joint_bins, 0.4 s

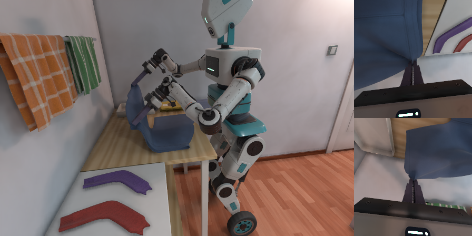R joints 63 47 -45 118 43 -90 50, 589 -232 1067, 77 2 -64, -2 100 0, 4. L joints 55 29 -58 112 20 -94 63, 590 130 950, 74 5 -67, -7 100 0, 4. Torso joints 346. Base. Camera 513 994 1322, -14 -91 -40, -98 18 -6

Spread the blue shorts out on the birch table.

128 129 128 130 128 127 129 0 128 128 128 130 128 127 129 0 128 110 128 128
